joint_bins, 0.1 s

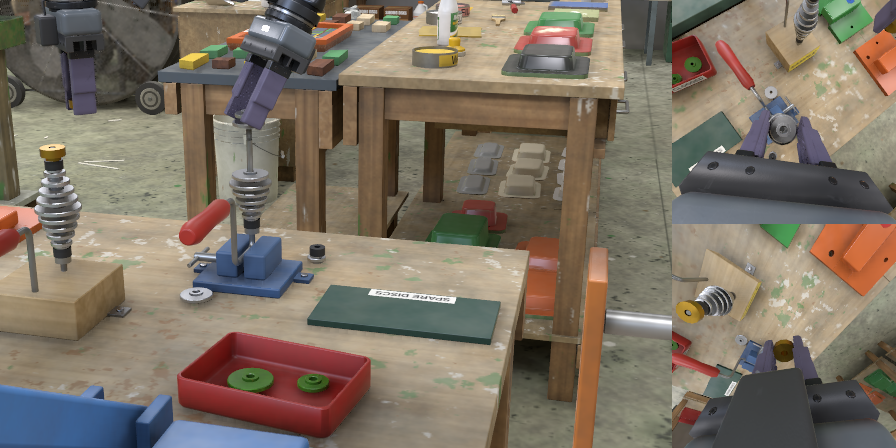R joints 102 62 -125 127 -67 -9 -161, 345 -303 232, 0 0 -100, -73 -68 0, 27. L joints 72 10 -101 120 -69 -49 -35, 319 -86 224, 35 -35 -87, -71 -70 0, 40. Torso joints 628. Base. Camera 1508 345 513, -91 -24 -33, -25 97 0

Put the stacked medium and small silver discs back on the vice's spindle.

128 128 128 128 128 128 128 0 128 128 128 128 129 128 127 80 128 128 128 128
